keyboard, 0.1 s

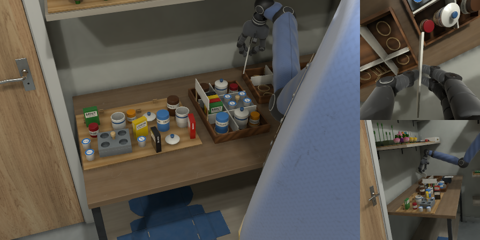R 292 840 1525, -10 94 33, -96 -18 22, 0, tips 0 -11 176, 15 10 177, -15 10 177. Base. Camera 1021, -1 63 78, 100 2 0

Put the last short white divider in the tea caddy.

> d23 r1 q3 l1
